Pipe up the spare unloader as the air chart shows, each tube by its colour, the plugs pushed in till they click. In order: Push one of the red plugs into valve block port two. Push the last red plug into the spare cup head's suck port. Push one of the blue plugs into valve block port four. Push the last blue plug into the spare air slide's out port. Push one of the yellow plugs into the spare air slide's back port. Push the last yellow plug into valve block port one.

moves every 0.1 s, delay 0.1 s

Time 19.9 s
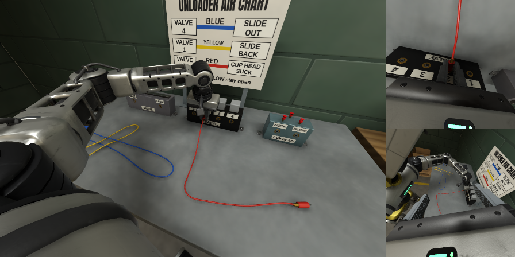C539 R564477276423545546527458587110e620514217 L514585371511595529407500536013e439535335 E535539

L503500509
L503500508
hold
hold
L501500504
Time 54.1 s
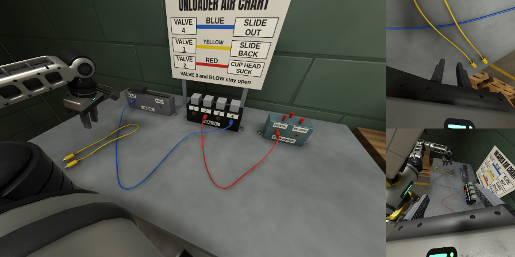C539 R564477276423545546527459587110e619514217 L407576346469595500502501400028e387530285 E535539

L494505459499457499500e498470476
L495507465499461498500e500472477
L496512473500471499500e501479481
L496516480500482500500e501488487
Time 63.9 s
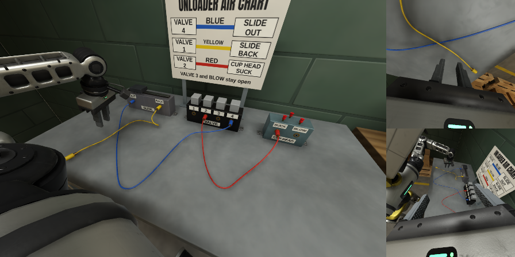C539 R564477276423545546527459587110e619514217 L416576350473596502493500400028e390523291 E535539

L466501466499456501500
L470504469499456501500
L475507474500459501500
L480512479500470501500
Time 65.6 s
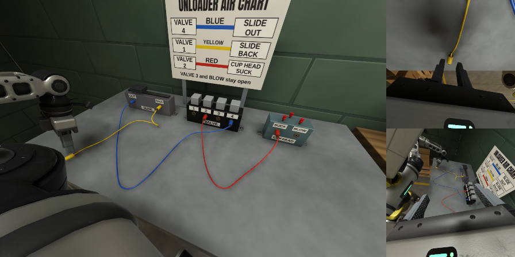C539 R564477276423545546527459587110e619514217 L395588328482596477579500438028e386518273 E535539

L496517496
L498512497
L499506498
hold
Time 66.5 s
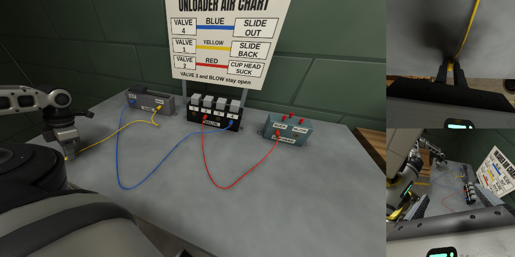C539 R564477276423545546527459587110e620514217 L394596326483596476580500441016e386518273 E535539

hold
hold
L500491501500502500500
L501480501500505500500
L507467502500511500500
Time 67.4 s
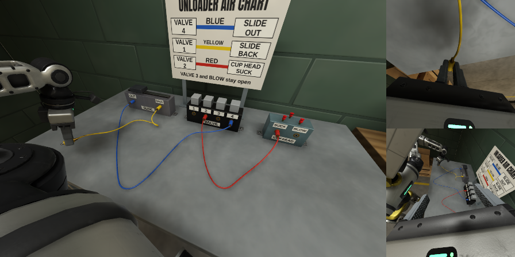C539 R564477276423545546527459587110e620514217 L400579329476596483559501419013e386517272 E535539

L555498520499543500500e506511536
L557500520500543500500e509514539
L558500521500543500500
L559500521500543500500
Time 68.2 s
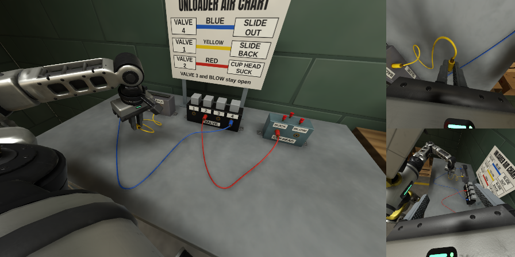C539 R564477276424545546527459587110e619514217 L451577347477595519436500423013e398530306 E535539

L561500519500543500500
L561499518501543500500e534513529
L560500518501543499500
L553505520500540500500
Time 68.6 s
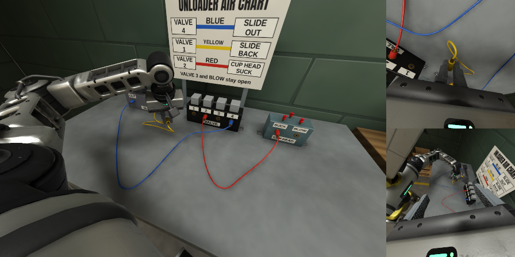C539 R564477276424546546527459587110e619514217 L481577356495595529401499487013e413538322 E535539

L544511522500535500500
L531514522500524499500
L519516519500512499500
L509513514501506500500
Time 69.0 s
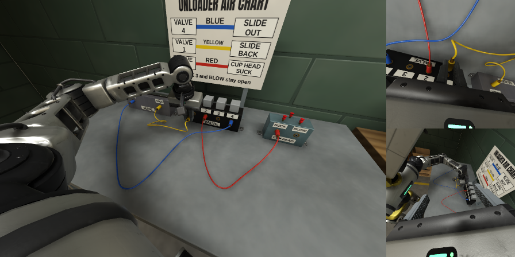C539 R564477276424545546527459587110e619514217 L499582365509596528405500532013e425543329 E535539

L503508508501503500500
L501504504
L500502502500500500500
L500501501
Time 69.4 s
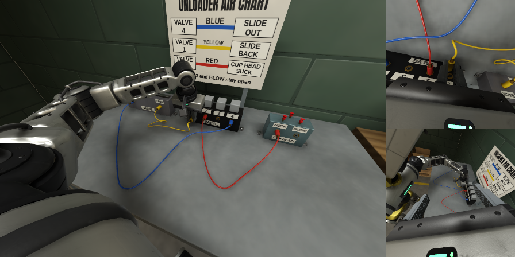C539 R564477276423545546527459587110e620514217 L500585369510595528407500536013e428545330 E535539

hold
hold
L498500505
L497500510
L499500512499500499500
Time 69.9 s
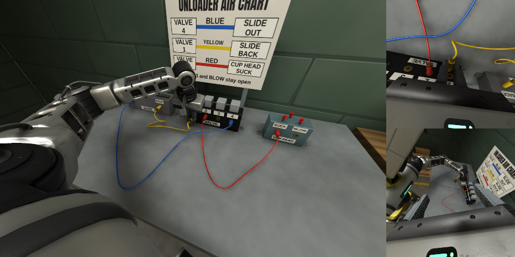C539 R564477276423545546527459587110e619514217 L500585370510595528407499536013e428545330 E535539

L501499511
L502499509
L502500507
L502500506
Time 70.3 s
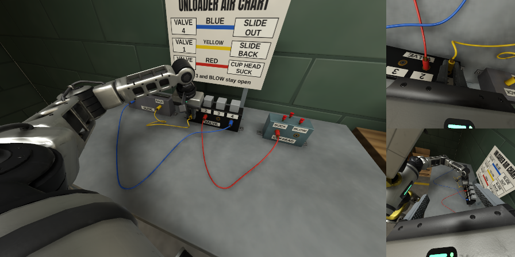C539 R564477276423545546527459587110e620514217 L500585374511596527407501536013e429545331 E535539

L502500507
L502500508501500500500
L502500509
L503500509
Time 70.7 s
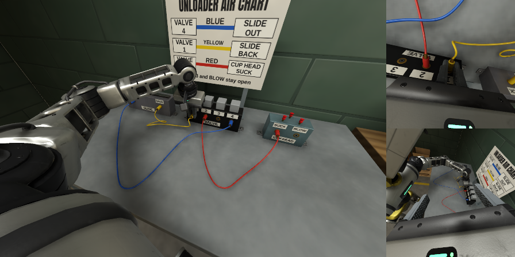C539 R564477276423545546527458587110e620514217 L501585376511596526407500536013e431545332 E535539

L502500509
hold
L502500507
hold
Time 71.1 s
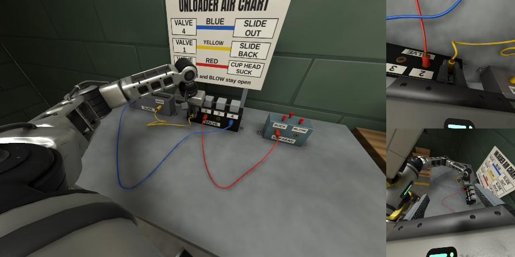C539 R564477276424545546527458587110e620514217 L501585377510596526407500536013e432545332 E535539

hold
L501500504
L500500501
L499500499
L499500498
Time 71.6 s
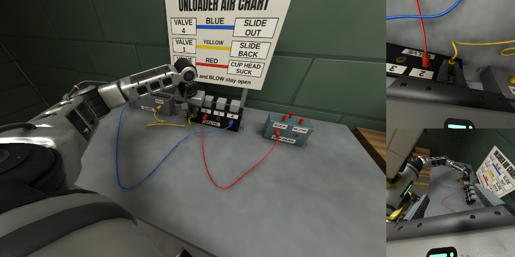C539 R564477276423545546527459587110e620514217 L501585377511596527407500536013e431545331 E535539

hold
hold
L500500500500500500500
hold
hold
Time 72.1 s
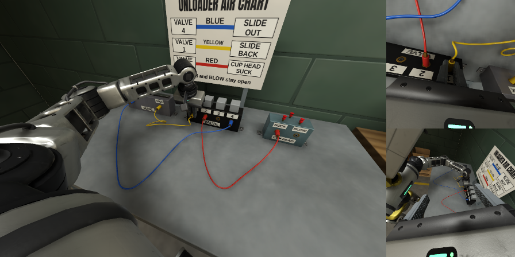C539 R564477276423545546527459587110e620514217 L501585377511595528407500536013e431545331 E535539

hold
L499500499500500500515
hold
hold
hold
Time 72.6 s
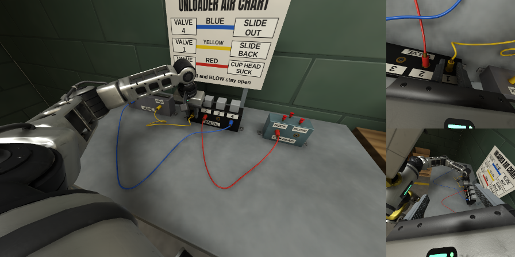C539 R564477276423545546527459587110e620514217 L501585377511595528407500536028e431545331 E535539

L500497499
L498491494
L495483487
L491473477
L487466468499500501540
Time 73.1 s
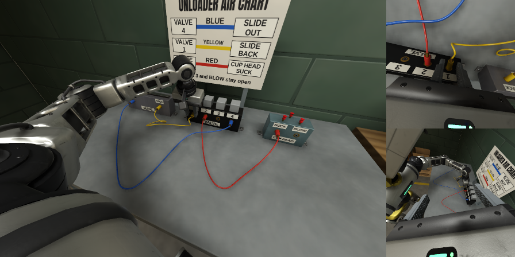C539 R564477276423545546527459587110e620514217 L500581374511595528407501536028e429544331 E535539

L485466460499500501540
L484470457500500500540
L484476460500500500540
L487481467499500500540
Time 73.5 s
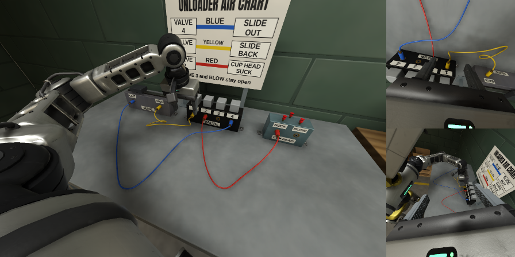C539 R564477276423545546527459587110e619514217 L494567357511595528407500536069e421539328 E535539

L491487478499500500512
L495492488
L498497495
hold
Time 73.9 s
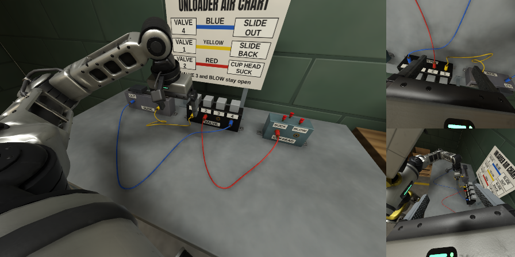C539 R564477276423545546527459587110e620514217 L490560347511595528407500536110e417536325 E535539

hold
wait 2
L501500500
hold
hold
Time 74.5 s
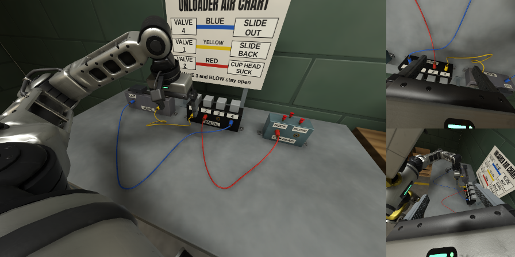C539 R564477276423545546527459587110e620514217 L490560347511596527407500536110e417536325 E535539

hold
hold
hold
hold
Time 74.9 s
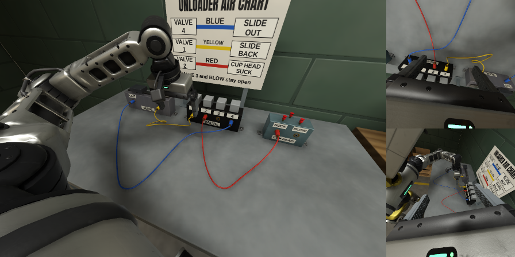C539 R564477276423545546527459587110e620514217 L490560347511596527407500536110e418536325 E535539

hold
hold
hold
hold
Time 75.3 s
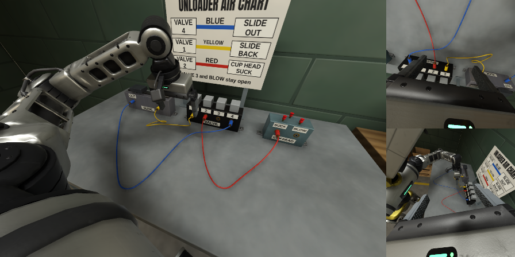C539 R564477276423545546527459587110e620514217 L490560347511596527407500536110e418536325 E535539

done
